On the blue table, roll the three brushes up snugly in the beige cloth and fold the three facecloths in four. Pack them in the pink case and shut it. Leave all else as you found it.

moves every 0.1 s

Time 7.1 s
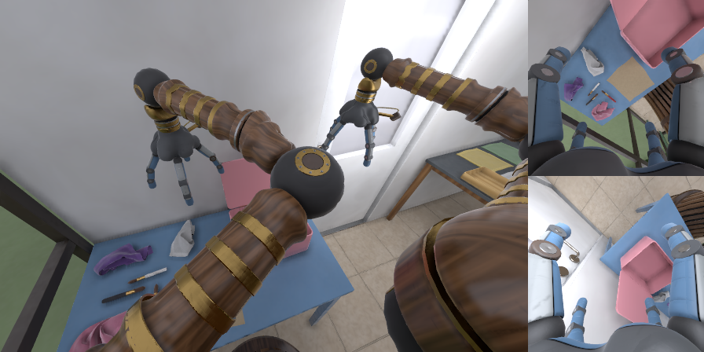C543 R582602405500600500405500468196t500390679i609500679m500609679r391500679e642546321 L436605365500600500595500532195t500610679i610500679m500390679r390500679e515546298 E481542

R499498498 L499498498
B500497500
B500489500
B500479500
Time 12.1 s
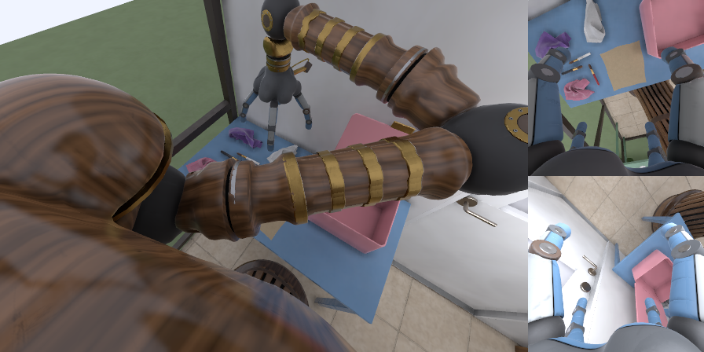C558 R691596270500600500418500558196t500390679i609500679m500609679r391500679e659541172 L507607371501600500599499486195t500610679i610500679m500390679r390500679e566541287 E535558

L460515502500489501500
L463514502500490500500
L477508501500494500500
hold
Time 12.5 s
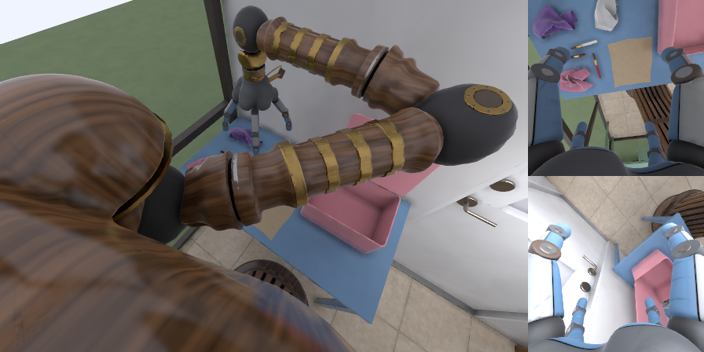C558 R692596270500600500418500558196t500390679i609500679m500609679r391500679e659541172 L493613372501600500600499499195t500610679i610500679m500390679r390500679e565543299 E535558

L499498499
hold
hold
hold
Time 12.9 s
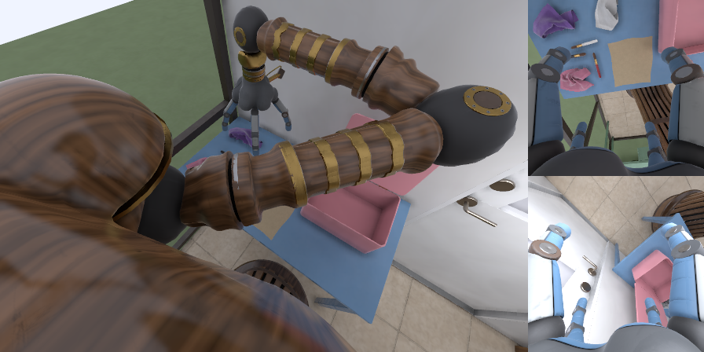C558 R692596270500600500418500558196t500390679i609500679m500609679r391500679e659541172 L493613372500600500600500499195t500610679i610500679m500390679r390500679e565543298 E535558

L496499501
L495498501
hold
hold
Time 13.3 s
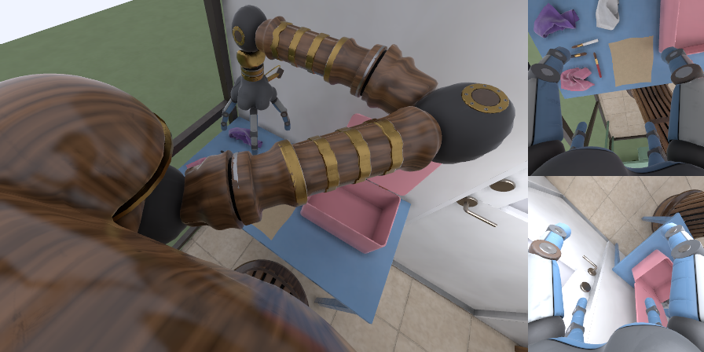C558 R692596270500600500418500558196t500390679i609500679m500609679r391500679e659541172 L492613372500600500600500499195t500610679i610500679m500390679r390500679e565543299 E535558

hold
hold
L497499499500499501500
L495499498499498502500
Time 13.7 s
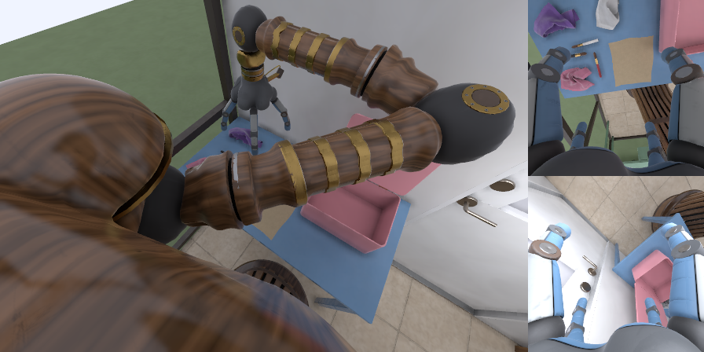C558 R692596270500600500418500558196t500390679i609500679m500609679r391500679e659541172 L492613372500600500600500500195t500610679i610500679m500390679r390500679e565544299 E535558

L493498497498498503500e501503498
L490497496497497504500e500500500
L488497494496496506500e500500499
L485497493496495508500e501501497
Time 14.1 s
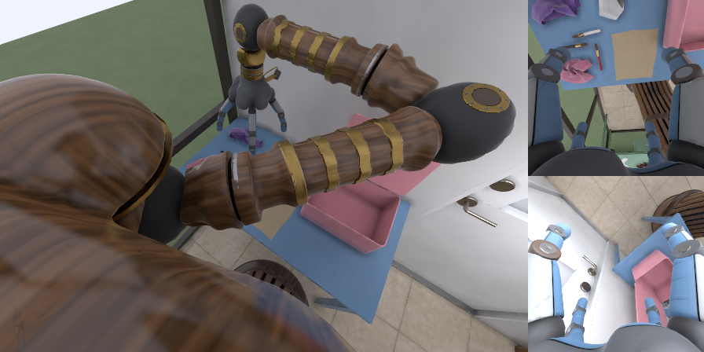C558 R692596270500600500418500558196t500390679i609500679m500609679r391500679e659541172 L489613371494600496600506504195t500610679i610500679m500390679r390500679e564543299 E535558

L483495492496495509500e501499496
L482493491495495511500e500500497
L480491492495494513500e500500497
L478488492495494514500e500500498
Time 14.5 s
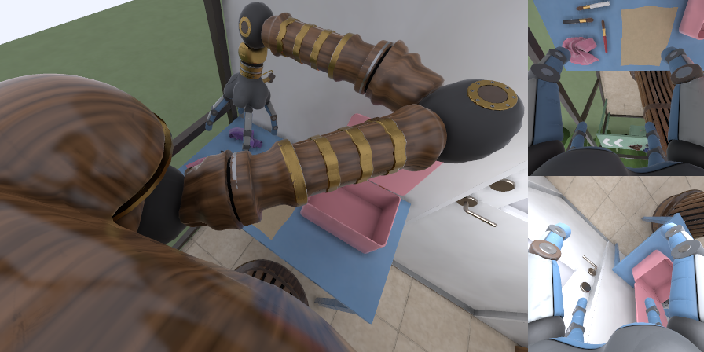C558 R692596270500600500418500558196t500390679i609500679m500609679r391500679e659541172 L481610367478597487596524512195t500610679i610500679m500390679r390500679e564541298 E535558

L475485492495494515500e500499499
L474483494496494517500e500499498
L474480495497495518500e500498496
L473476497497496519500e501498496
